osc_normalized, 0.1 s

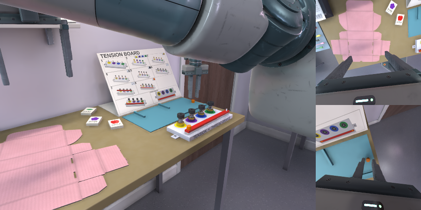R 625 -247 39, 0 0 -100, -34 -94 0, 27. L 471 473 271, 0 0 -100, 0 -100 0, 128. Base. Camera -106 539 380, 75 -56 -35, -60 -80 0

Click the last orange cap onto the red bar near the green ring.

[0.000, 0.002, -0.018, 0.000, 0.000, 0.000, 0.57, 0.000, 0.000, 0.000, 0.000, 0.000, 0.000, -1.00, 0.000, 0.000, 0.000]
